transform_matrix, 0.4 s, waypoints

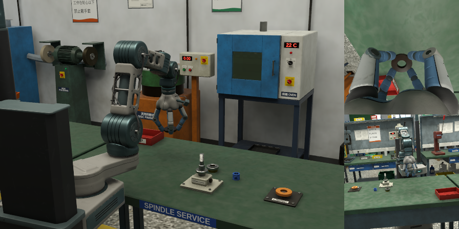R 589 -97 151, 11 2 -99, -42 91 -3, 49, tips 0 -33 157, 34 0 157, 0 35 157, -34 0 157. Base. Camera -1013 -762 678, 89 37 -26, 37 -93 -2
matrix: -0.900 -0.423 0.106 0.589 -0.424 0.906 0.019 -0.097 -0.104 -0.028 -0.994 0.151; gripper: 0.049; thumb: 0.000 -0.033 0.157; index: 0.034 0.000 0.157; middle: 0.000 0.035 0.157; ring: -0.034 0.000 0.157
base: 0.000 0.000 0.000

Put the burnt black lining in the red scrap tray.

matrix: -0.825 -0.536 0.180 0.694 -0.539 0.842 0.033 0.010 -0.170 -0.070 -0.983 0.135; gripper: 0.034; thumb: 0.000 -0.023 0.153; index: 0.020 0.000 0.152; middle: 0.000 0.018 0.152; ring: -0.018 0.000 0.152
